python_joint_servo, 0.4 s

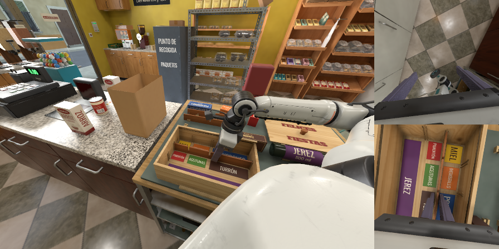R joints 112 99 -114 136 -95 80 6, 314 -358 45, 15 10 -98, 53 -85 0, 16. L joints 118 118 -100 132 -90 109 -104, 218 465 93, 0 0 -100, 87 -50 0, 128. Torso joints 372. Base. Head -40 38. Camera 136 -55 474, 60 -51 -62, -64 -77 0
right.servo_j([1.948, 1.723, -1.988, 2.369, -1.656, 1.405, 0.102])
right.gripper.move(0.016)
left.servo_j([2.052, 2.054, -1.753, 2.311, -1.563, 1.900, -1.813])
left.gripper.move(0.128)
torso.move(0.372)
base.move(0.000, 0.000, 0.000)
head.move(-0.697, 0.664)

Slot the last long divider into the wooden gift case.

right.servo_j([2.006, 1.712, -1.865, 2.365, -1.530, 1.534, 0.108])
